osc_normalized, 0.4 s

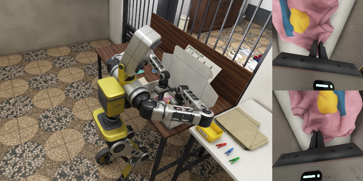R 377 -106 829, -5 11 -99, 100 1 -5, 2. L 356 27 829, -5 -11 -99, -100 -1 5, 8. Base. Camera -413 -787 1824, 42 64 -64, 87 -49 8

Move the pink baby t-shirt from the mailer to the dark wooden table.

[-0.013, -0.030, 0.142, 0.000, 0.000, 0.000, 1.00, 0.012, 0.024, 0.140, 0.000, 0.000, 0.000, 0.87, 0.000, 0.000, 0.000]
